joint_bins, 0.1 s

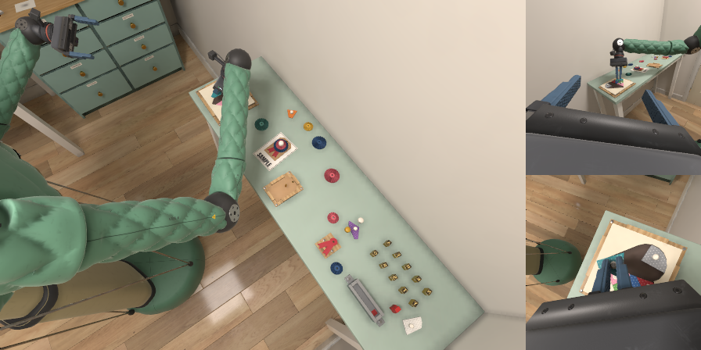R joints 30 15 -35 86 59 -91 -68, 762 0 85, -13 52 -85, 97 25 0, 12. L joints -13 22 23 117 105 -73 91, 571 372 267, 49 -87 -7, -83 -43 -37, 110. Torso joints 901. Base. Camera 288 -581 936, 30 23 -92, 59 -81 -1

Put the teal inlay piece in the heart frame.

128 127 126 125 128 130 122 15 128 128 128 128 128 128 128 255 128 128 128 128
